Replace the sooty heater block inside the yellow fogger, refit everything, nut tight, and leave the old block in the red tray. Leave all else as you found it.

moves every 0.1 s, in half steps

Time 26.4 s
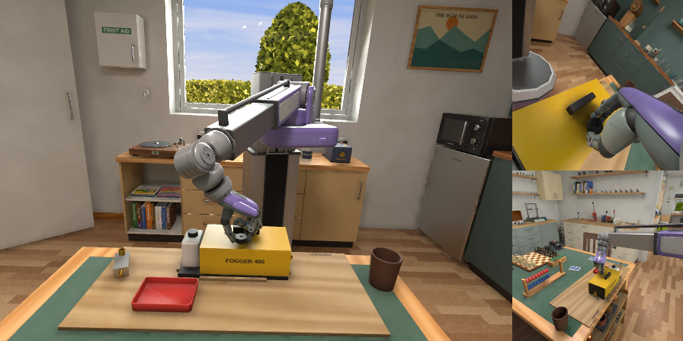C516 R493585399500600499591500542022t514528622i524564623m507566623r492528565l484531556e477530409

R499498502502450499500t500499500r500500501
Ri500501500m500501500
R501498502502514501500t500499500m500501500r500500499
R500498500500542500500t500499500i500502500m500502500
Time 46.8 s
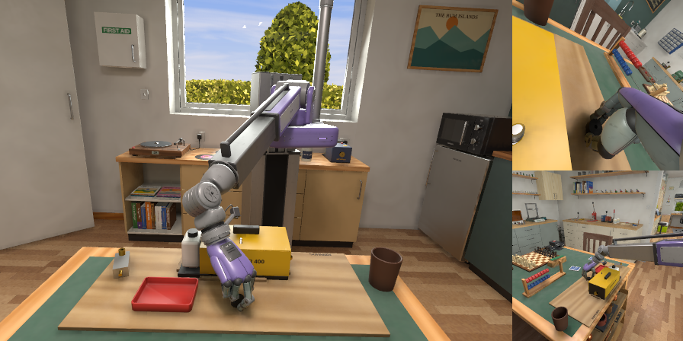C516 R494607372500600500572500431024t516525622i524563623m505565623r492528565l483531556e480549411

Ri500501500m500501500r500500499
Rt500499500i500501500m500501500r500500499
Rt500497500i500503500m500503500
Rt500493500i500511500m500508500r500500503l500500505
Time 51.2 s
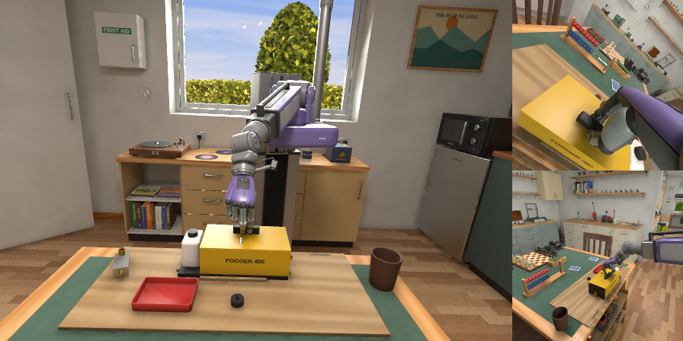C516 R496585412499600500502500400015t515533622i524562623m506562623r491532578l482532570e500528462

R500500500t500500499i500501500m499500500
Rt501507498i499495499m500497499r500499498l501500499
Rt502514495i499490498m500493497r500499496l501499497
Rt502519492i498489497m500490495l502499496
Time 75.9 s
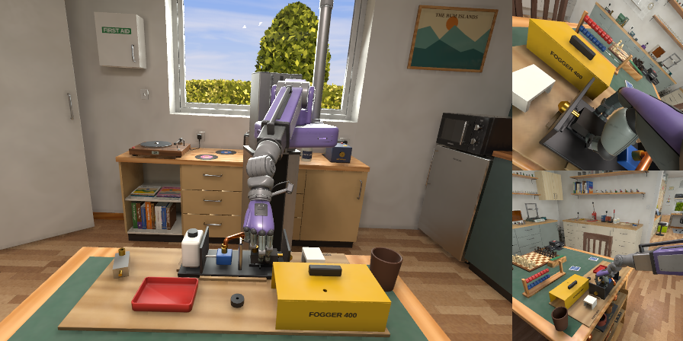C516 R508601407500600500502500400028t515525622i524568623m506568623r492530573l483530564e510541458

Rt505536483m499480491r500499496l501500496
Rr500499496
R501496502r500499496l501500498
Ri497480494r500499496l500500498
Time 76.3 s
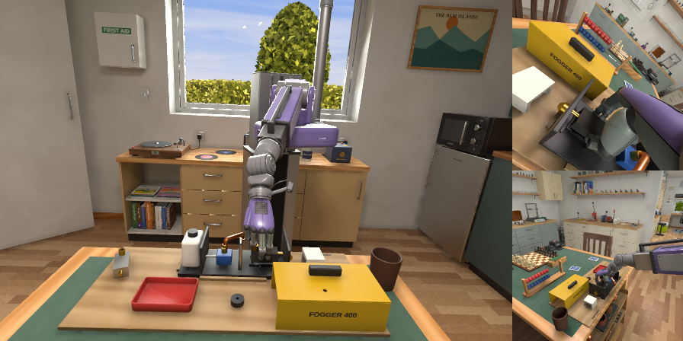C516 R508600407500600500502500400028t515525622i524568623m507568623r492528568l484530559e510540458

hold
hold
R498482501r500500497l500501499
R498462501
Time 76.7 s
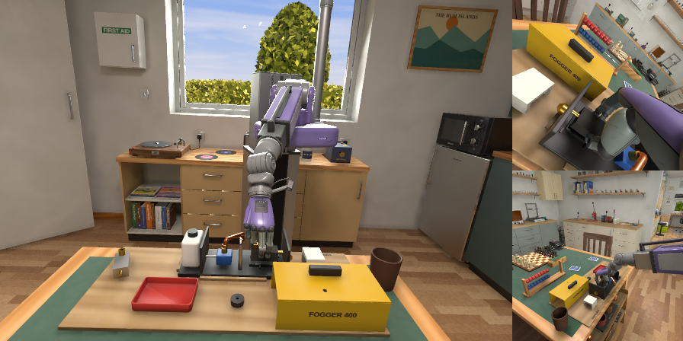C516 R508599407500600500502500400028t515525622i524568623m507568623r492528566l483530558e510539458

R500434500
R498416501
R481410491
R461418480r500501498
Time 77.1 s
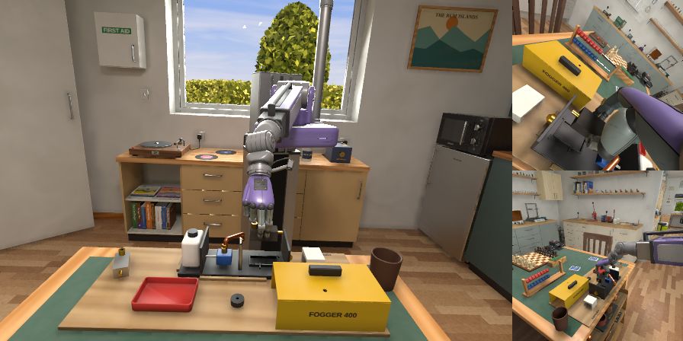C516 R506581406500600500502500400028t515525622i524568623m507568623r492528565l483531557e509527458

R438436464
R421460456
R410480449499500498500
R406496446
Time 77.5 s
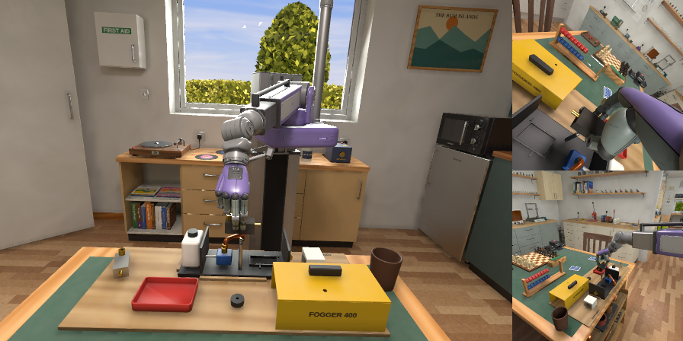C516 R489574397501600500502500400028t515525622i524568623m507568623r492529564l483531557e496520449

R407508445
R409518449500500500500
R411526450
R413532450500500500500
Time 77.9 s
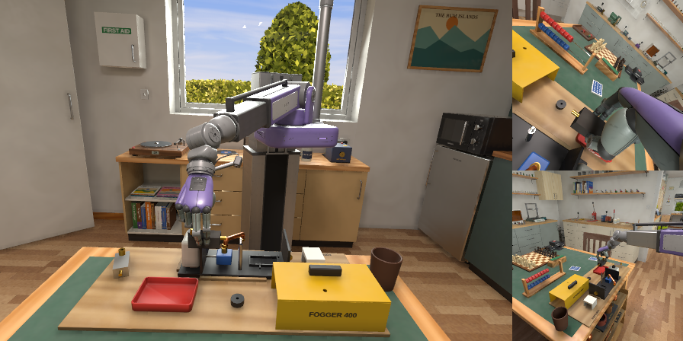C516 R470579386502600500503500400028t515525622i523568623m507568623r492529564l483531557e478523437

R418542453500500500500
R423550457
R436558464
R449562473
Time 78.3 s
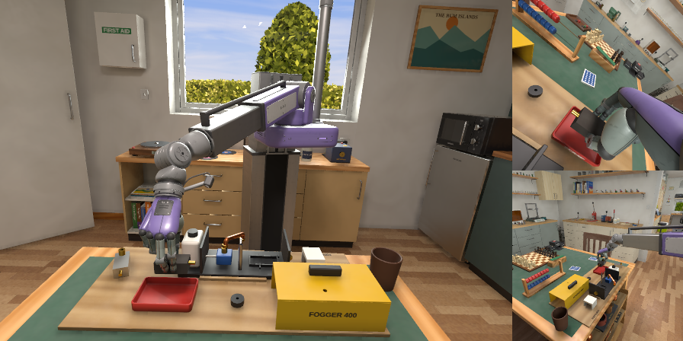C516 R455590377502600501503501400028t515525622i523568623m507568623r492529564l483531557e463533426

R470552483500500500500
R488536493
R498516499
hold
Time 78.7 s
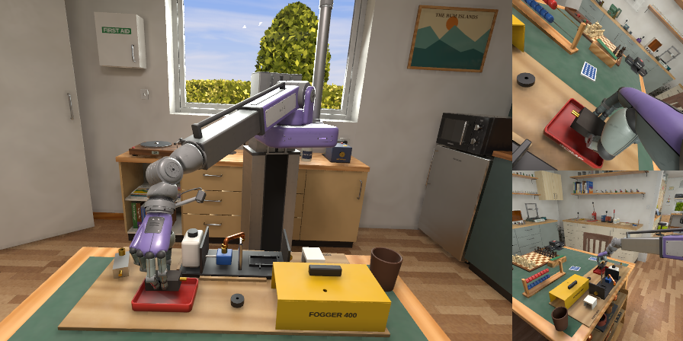C516 R452598375502600501503501400028t515525622i523568623m507568623r492529564l483531557e459541423

hold
hold
R501496502
hold
R501494502
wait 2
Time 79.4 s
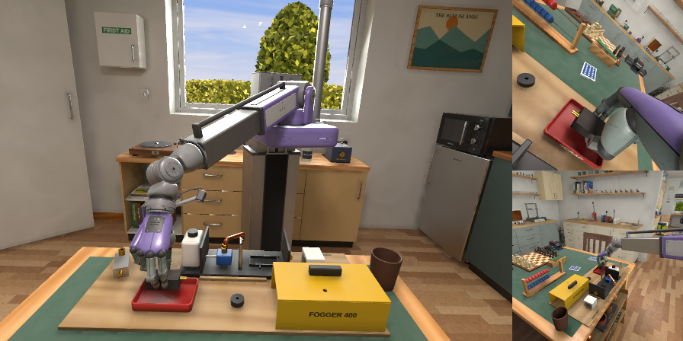C516 R452597375502600501503501400028t515525622i523568623m507568623r492529564l483531557e459540424

hold
R496506501500502500500
R494516502
R496524501
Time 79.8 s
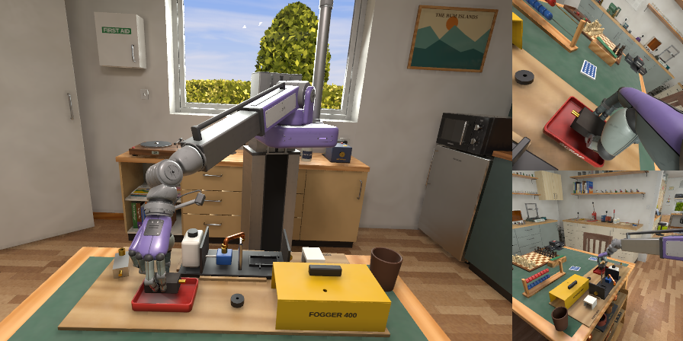C516 R452600375502600501502501400028t515525622i523568623m507568623r492529564l483531557e459542423

R498524501
R500518500
R501514502t504528489i498485496m499485494
Rt501510497i500495499m500495498
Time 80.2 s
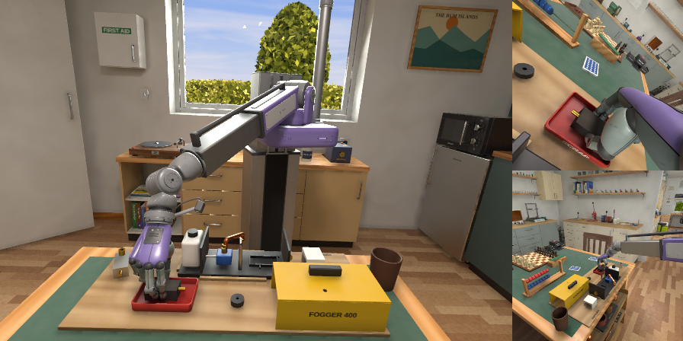C516 R451604375502600501502501400028t516525622i523568623m506568623r492529564l483531557e458546423

Rt500499500i500501500m500501500r500500501
Rr500500501
Ri500501500m500501500r500500499
Rt500500499m500501500r500500499
Rt500498500i500503500m500503500
Rt500494500i500506500m500506500r500500503l500500503
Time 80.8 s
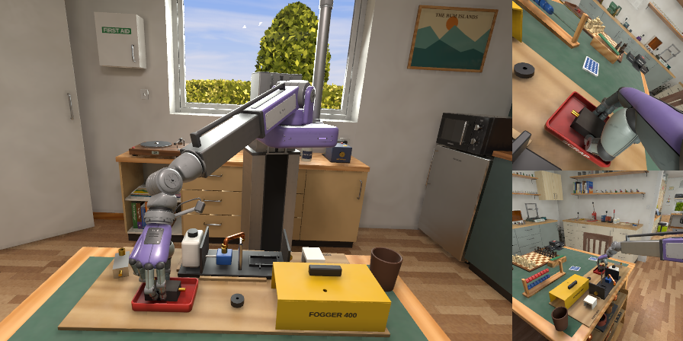C516 R451604375502600501502501400033t515522622i524570623m507571623r493529564l483531557e458546423

Rt500495500r499499505l500500505
Rt500498500i500503500m500503500r499502509l500501510
Rr499502507l500501506
Rt500502500r500501504
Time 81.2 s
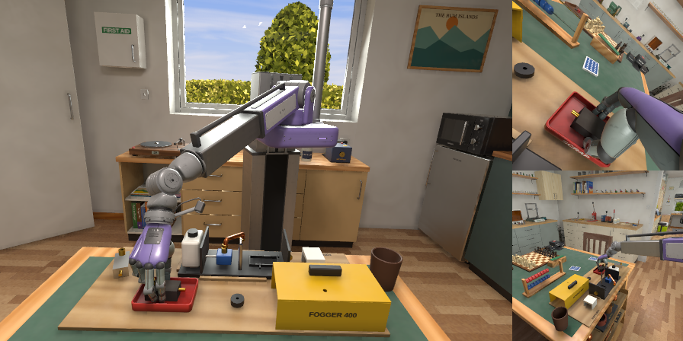C516 R451604375502600501502501400043t515518622i524576623m507576623r492529572l483531564e458546423

Rr500501503l500501502
Rr500501503l500501502
Rl500501503
R501496502r499501502l500500505
R501486502l500500504
R501472502t499498501i500501500m500501500r500500501l500500502
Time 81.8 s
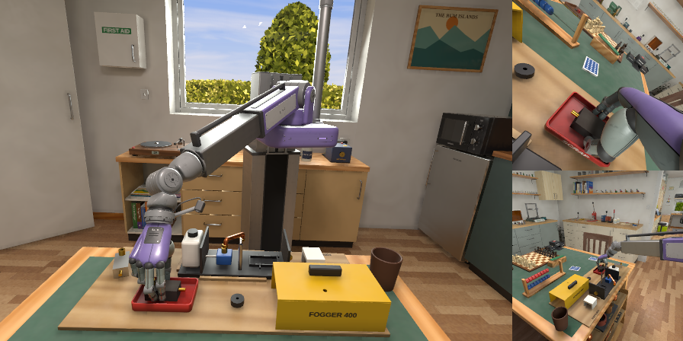C516 R451603375502600501502501400041t516520622i524576623m507576623r491531578l482532570e458546423

R499456502502502499500i500502500m500502500l500500501
R493448506502508499500t500498500
R474456520500528500500
R450470535498552501500
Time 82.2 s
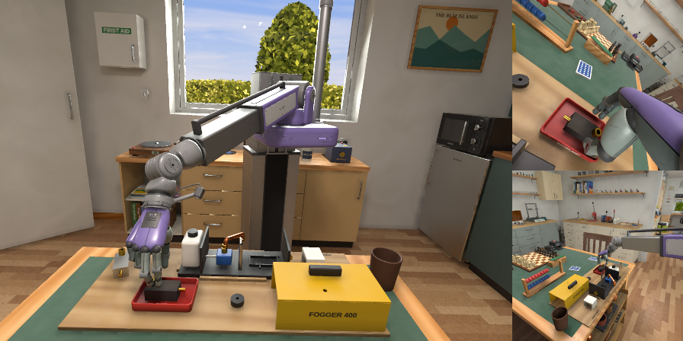C516 R449594377502600502493502400045t515518622i524577623m507578623r492531579l482532570e459538425

R433482548499570502500
R424490555499580502500
R420496556501584502500
R418500557501584502500
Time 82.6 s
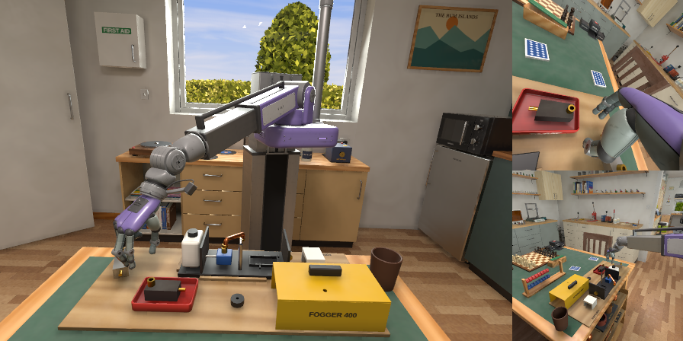C516 R434592387503600500444501417045t515517622i524578623m507578623r492531579l482532570e459536433

R422504554501582504500
R429508549501574504500
R446512536501556504500
R467514524501536504500
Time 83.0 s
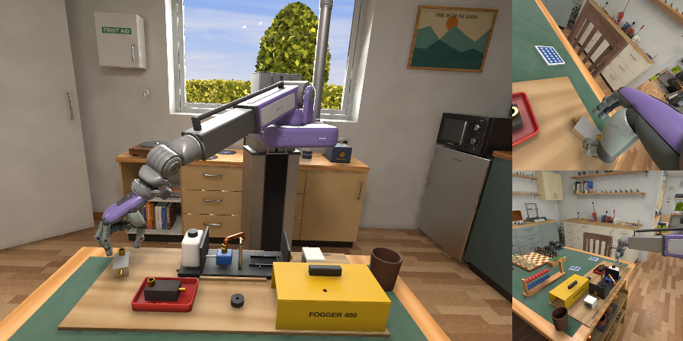C516 R420594397501600499411500455045t515517622i524578623m507578623r492531579l482532570e456537434

R487510512
R497504505502506501500
hold
hold
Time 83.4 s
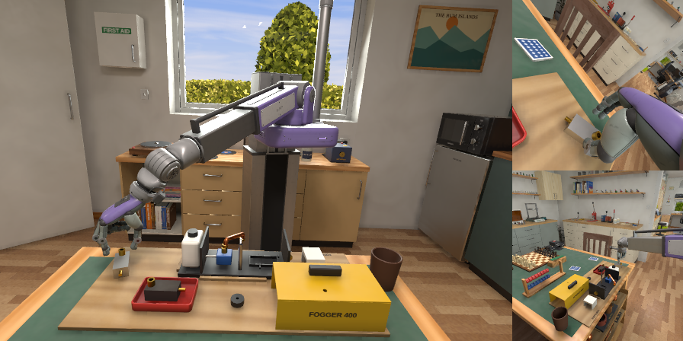C516 R418595398500600500407500463045t515517622i524578623m507578623r492531579l482532570e456539433

hold
hold
hold
R500500500
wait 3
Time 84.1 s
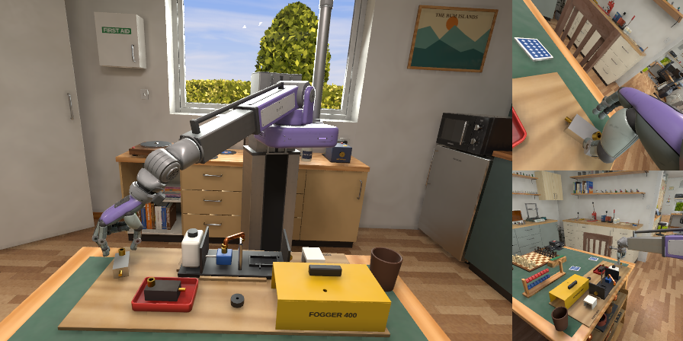C516 R418596398500600500407500462045t515517622i524578623m507578623r492531579l482532570e456539433

R502508501
R502520501
R502530499
R502534499t500502500i500497500m500497500
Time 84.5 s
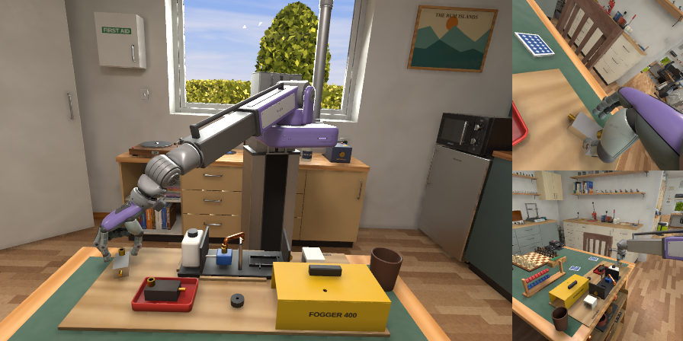C516 R418600398500600500407500462045t515517622i524578623m507578623r492531579l482532570e456542432

R502530501t500505500i500494500m500494500
R502524501
R500512500t500504500i500494500m500494500
Rt500504500i500494500m500494500
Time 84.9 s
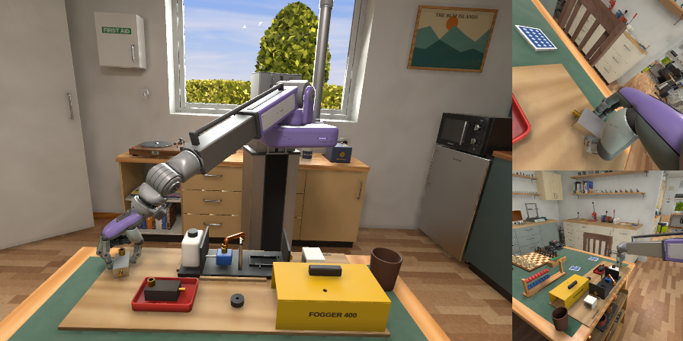C516 R418605398500600500407500462034t515522622i524571623m507571623r492531579l482532570e456547432

R501498502i500494500m500494500
Rt500501500i500498500m500499500
Rt501514496i499492498m499493497r500500498l501500499
Rt503528490i498486496m499486494r500499496l501499497
Rt504538483i497480494m499480491l502499496
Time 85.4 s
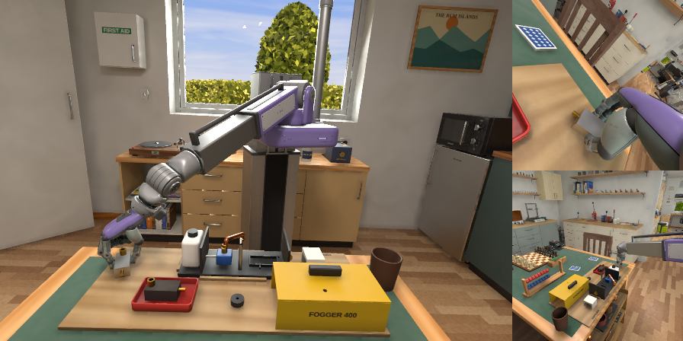C516 R418605398500600500407500462029t515524622i524568623m506568623r492531577l482532569e456547432

Rr500499496l502499496
R501494502t504537483i497479494r500499496l502500496
R501490502r500499496l501499496
R500484500i498479494m498480492r500499496l501499496
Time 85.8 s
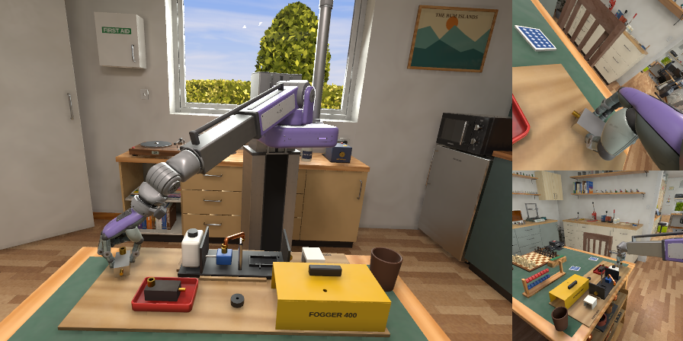C516 R418604398500600500407500462028t515525622i523568623m507568623r492530573l484530563e456547432

R502482499r500499496l500499496
Rr500499496
R501492502r500499496
Rr500499496l500501498
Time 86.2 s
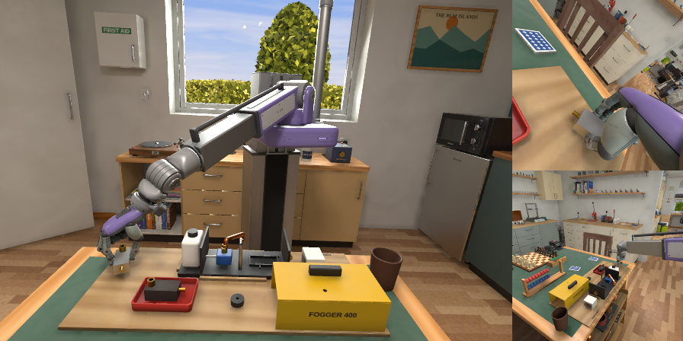C516 R418602398500600500407500462028t515525622i524567623m506568623r492528569l483530559e456545432

hold
R502494501r500500496
R504480501
R511462501500498500500
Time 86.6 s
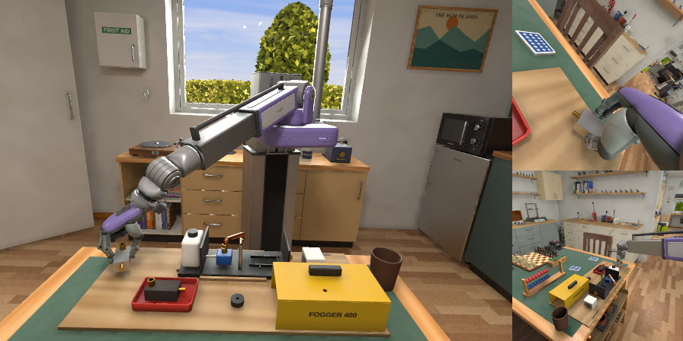C516 R418600398500600500407500462028t515525622i524567623m506568623r492528566l483531557e456544433

R526440503501490502500
R543424506501484502500
R565420509499476504500
R582428510499468504500
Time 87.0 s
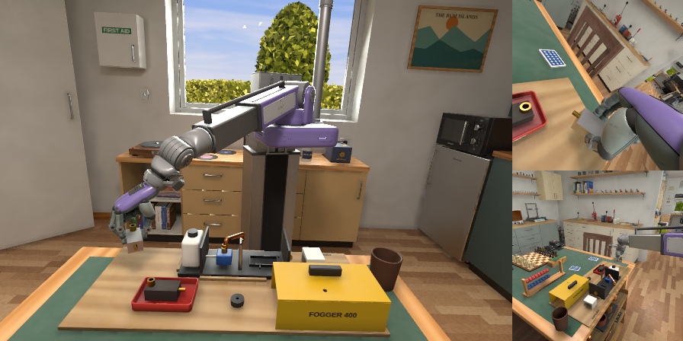C516 R429586399498600500413498450028t515525622i524567623m506568623r492528566l483531557e463532436

R594438511499464504500
R599448511499462504500
R603458512499460504500
R606466514499458504500
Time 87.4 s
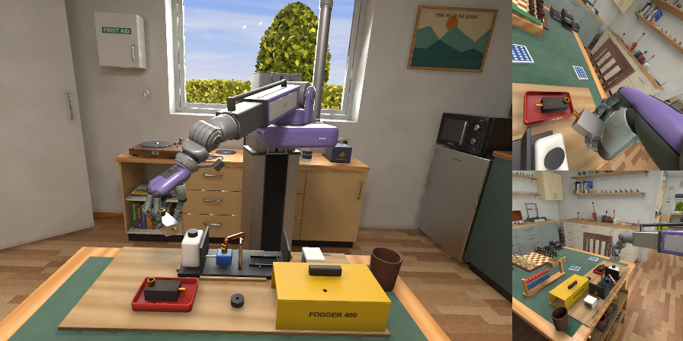C516 R449576401494600498430495428028t515525622i524567623m506568623r492528566l483531557e478523446

R608472513499458502500
R610478512497458503500
R612484512497458503500
R612490514497456503500
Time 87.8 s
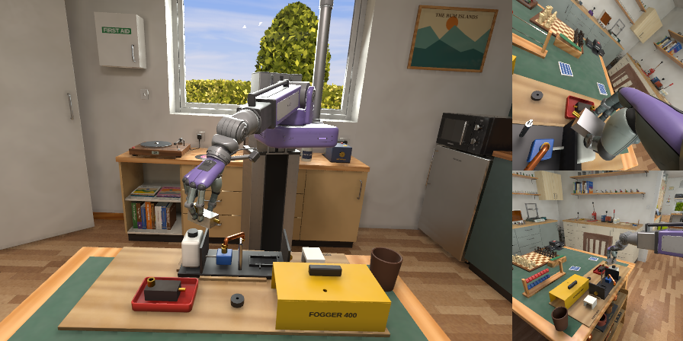C516 R472572404492600495455492411028t515525622i524567623m506568623r492528566l483531557e493520455

R610500514497456503500
R610508512497456503500
R608518513496458501500
R603530512496460501500
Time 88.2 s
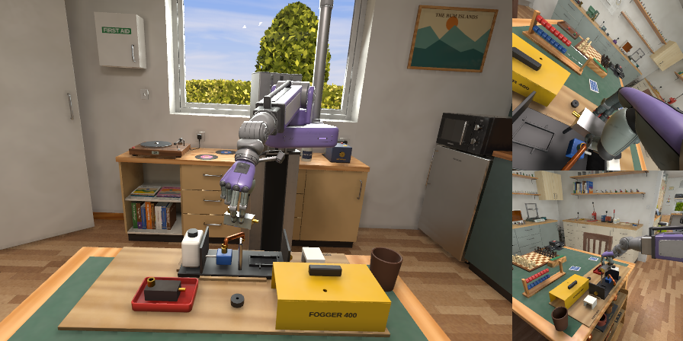C516 R494574406491599490484488402028t515525622i524567623m506568623r492528566l483531557e505522462

R594550511496464501500
R579568509496468499500
R550582507498478499500
R524586504
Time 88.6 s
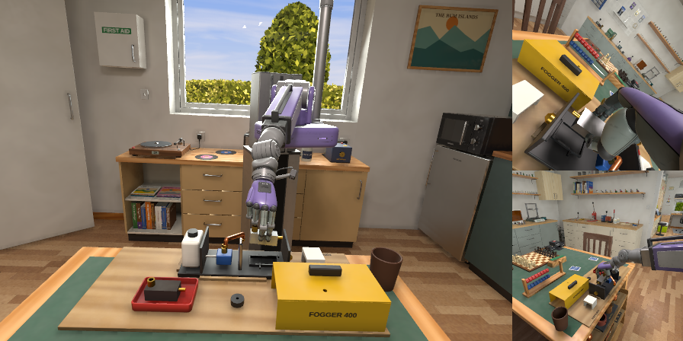C516 R508589407493599486503486401028t515525622i524567623m506568623r492528566l483531557e513532465

R509570502499496498500
R502546501
R498522501
R498506501
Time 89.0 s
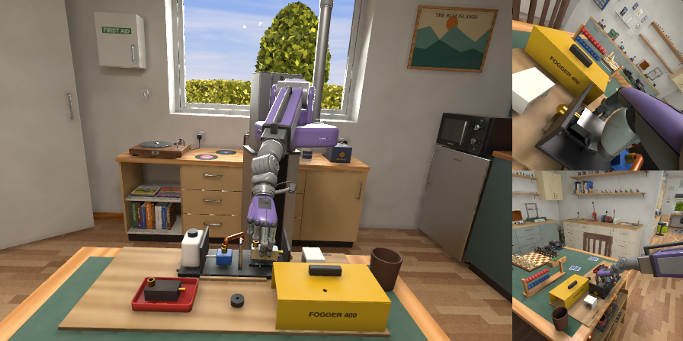C516 R509598407494599485504486401028t515525622i524567623m506568623r492528566l483531557e513542464

hold
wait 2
R499502502
R499506502501502502500
R499510502
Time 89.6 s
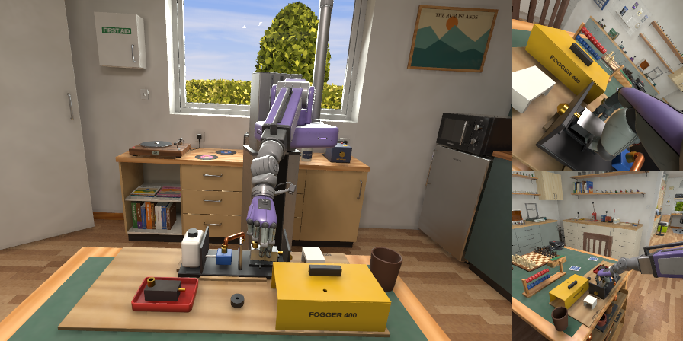C516 R508599408493599486504486401028t515525622i524567623m506568623r492528566l483531557e513542464

R501510502
R501506504
R504500507
R506498507
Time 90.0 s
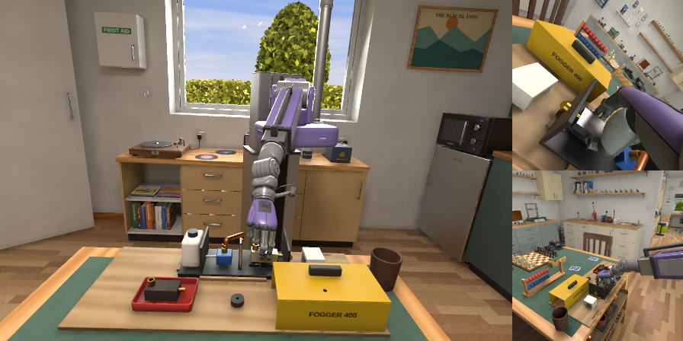C516 R509600408493599486503486401028t515525622i524568623m506568623r492528565l483531557e513544465

R505500505503500497500
R502504499514500492500
R499508496526500488500
R496510495524500489500
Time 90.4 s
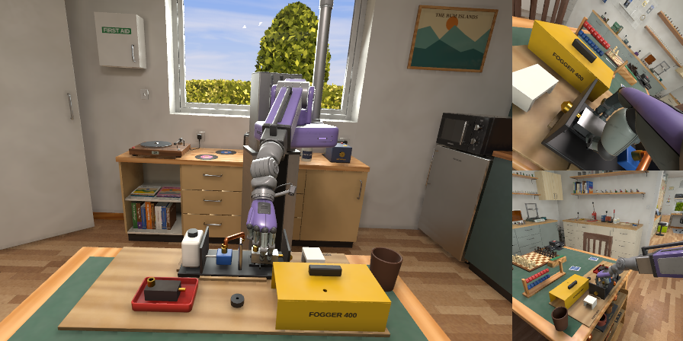C516 R509601408496600492503492400028t515525621i524568623m505568623r492528565l483531557e512543461

R497508497516500491500
hold
R500500500504500499500
hold
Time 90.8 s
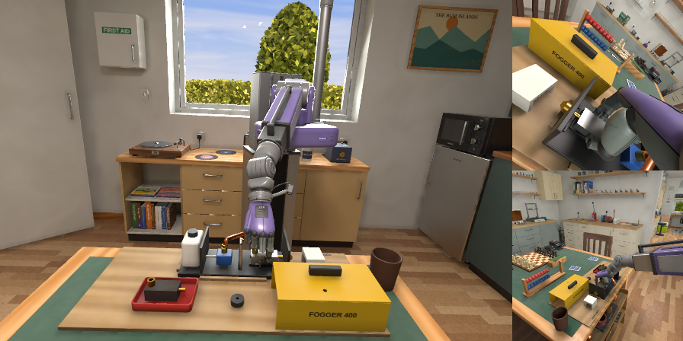C516 R509602407501600501502501400028t515525621i524568623m506568623r492528565l483531557e510542457

hold
R501502502t503528489i498483496m500484494l501500500
Rt501510497i499494499m500495498r500500499l501500500
Rt500499500i500501500m500501500r500500501l500500501
